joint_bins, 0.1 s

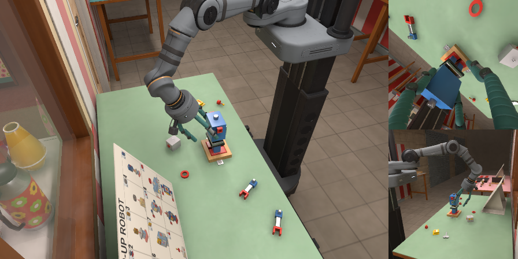R joints -18 -8 73 70 -8 77 86, 468 249 119, -50 -1 -87, 87 -1 -50, 89. Torso joints 912. Base. Camera 698 963 881, -18 -69 -71, -96 28 -3

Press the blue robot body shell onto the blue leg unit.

128 128 129 128 128 128 128 100 128 128 128 128
